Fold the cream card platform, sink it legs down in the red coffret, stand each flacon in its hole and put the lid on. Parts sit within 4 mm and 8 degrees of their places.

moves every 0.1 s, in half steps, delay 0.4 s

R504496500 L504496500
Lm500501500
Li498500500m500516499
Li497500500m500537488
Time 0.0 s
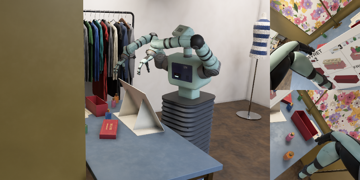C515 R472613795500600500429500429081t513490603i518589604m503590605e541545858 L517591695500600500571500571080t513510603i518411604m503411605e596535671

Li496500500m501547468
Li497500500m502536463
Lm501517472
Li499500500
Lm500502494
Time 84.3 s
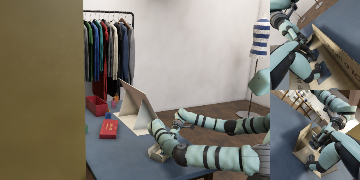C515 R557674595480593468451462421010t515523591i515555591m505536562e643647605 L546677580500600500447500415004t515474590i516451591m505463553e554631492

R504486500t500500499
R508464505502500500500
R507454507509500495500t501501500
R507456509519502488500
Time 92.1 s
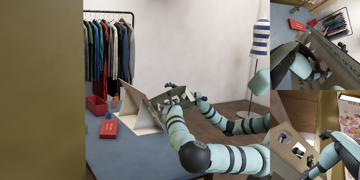C515 R548592553450524417442419512081t513475594i517604594m503607594e638647601 L546594548555483581567451444004t515473590i515451591m505463556e548596427

R502498498t500498499i500502499m500500501
R504496500m500501500
Rt500498500i500498502m500496503
Rt500508505i500489508m500490507
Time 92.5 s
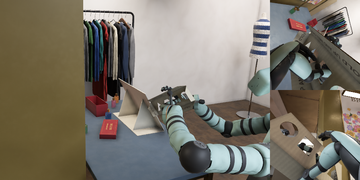C515 R544594546450524416442420512081t513476595i518603596m503605596e634647597 L546594548555483581567451444004t515473590i515451591m505463556e548596427

Rt500510506i500488508m500488508
Rt500509505i500490505m500488506
Rt500506503i500493503m500494503
Rt500502501i500498501m500499500
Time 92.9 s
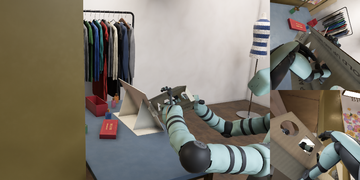C515 R544594546450524417442420512081t513476595i518603596m503604597e634647597 L546594548555483581567451444004t515473590i515451591m505463556e548597427

Rt500498498i500496502m500500499
Rm500499500
Rt500503501i500490503m500494502
Rt500505502m500494502
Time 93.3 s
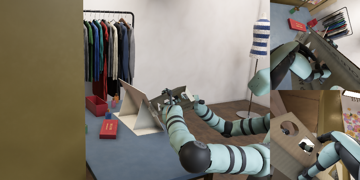C515 R544594546450524417442420512081t513485601i517590604m503591605e634647597 L546594548555483581567451444004t515473590i515451591m505463556e548597427

Rt500507502i500491502m500494501
Rt501507502i500491502 Lt500497499i501504499
Rt501507502i500491501m500496500 Lt500496498i501505498m500500499
Rt501507502i499491501m500496500 L504496500500500500500t500495498m500500498
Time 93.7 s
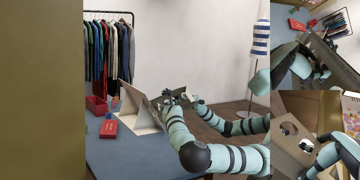C515 R544594546450524417442420512081t512484600i518588605m503589605e634647597 L546594548555483581567451444003t515473590i515451591m505463556e548597427

Rt501508502i499490501m500495500 Li501506497
Rt501509502i499489501m500495500 Lt500494497
Rt501510502i499488501m500495500 Lm500500499
Rt500511502i499488501m500495500 Lt500493497i501507496
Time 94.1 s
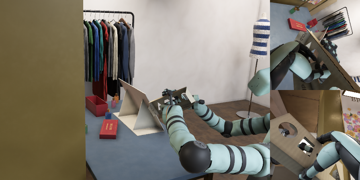C515 R544594546450524417442420512081t512489602i518584606m503585606e634647597 L546594548555483581567451444003t515473591i515451592m505463556e548597427

Rt500512502i499487501
Rt500513502m500495500
Rt500514502i500486501
Ri500485501
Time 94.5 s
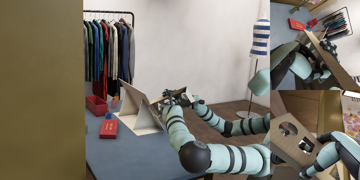C515 R544594546450524417442420511076t513492603i518581605m503581605e634647597 L546594548555483581567451444003t515473591i515451592m505463554e548597427

Rt500516502i499484501m500495500
hold
Rt501518502i499483501m500495500
Rt501519502m500494500
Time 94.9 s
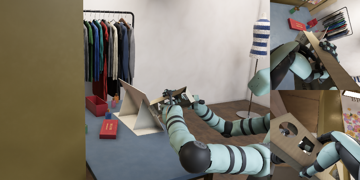C515 R544594546450524417442420512075t513493603i518581605m504580605e634647597 L546594548555483581567451444003t515473591i515451592m505463553e548597427

Rt501520502i499482501
Rt501521502i499481501m500494500
Rt501522502i499480501m500494500
Rt501523502
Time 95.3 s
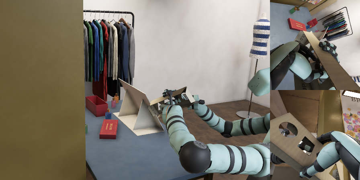C515 R544594546450524417442420512074t512493603i518580605m504579606e634647597 L546594548555483581567451444003t515473591i515451592m505463553e548597427

Rt501525502i499479501m500494500
R504496500
hold
hold
